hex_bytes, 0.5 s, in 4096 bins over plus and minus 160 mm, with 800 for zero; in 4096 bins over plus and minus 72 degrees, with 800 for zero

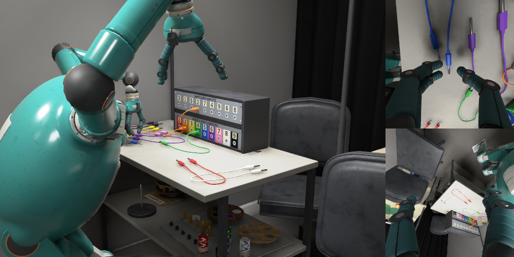R -3 98 959, 16 94 31, -96 7 27, 126, tips 0 -75 146, 12 74 147, -12 74 147. L -261 432 1771, 5 100 -4, 65 -1 76, 27, tips 0 23 146, 12 -21 146, -12 -21 147. Base. Camera 490, 0 23 97, 100 0 0

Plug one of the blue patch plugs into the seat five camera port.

8008008008008008000008008008008008008008008008008817D59888008007D7C97800800800800800800800800800800800800
